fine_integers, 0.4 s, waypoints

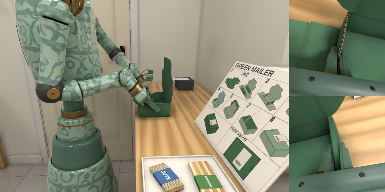R 391 -145 42, 71 -7 -70, -13 -99 -4, 12. L 419 72 20, 57 -8 -82, -13 -99 0, 3. Base. Camera 188 -922 346, 17 94 -29, 98 -18 0
39143,-14460,4182,28729,-2110,12103,1247,41909,7220,1964,29499,-1939,9332,286,0,0,0

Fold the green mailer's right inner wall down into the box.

39181,-14473,4058,28544,-1849,11963,122,41912,7277,1654,29472,-1966,9303,388,1,-1,0
